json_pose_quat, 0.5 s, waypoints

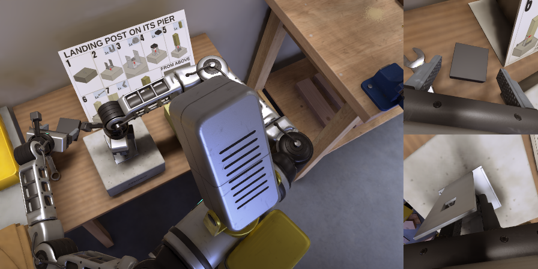R 442 29 864, 0 0 -100, 85 -53 0, 27. L 636 133 829, 44 -55 -71, -78 -62 0, 89. Base. Camera -3 219 1914, 26 -35 -90, -69 -72 7
{"right": {"position": [0.442, 0.029, 0.864], "rotation": [0.002, 0.874, 0.486, 0.000], "gripper": 0.027}, "left": {"position": [0.636, 0.133, 0.829], "rotation": [0.166, 0.833, -0.401, 0.344], "gripper": 0.089}, "base": [0.000, 0.000, 0.000]}

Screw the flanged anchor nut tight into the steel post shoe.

{"right": {"rotation": [0.002, 0.674, 0.739, 0.000], "gripper": 0.026}, "left": {"position": [0.636, 0.132, 0.829]}}
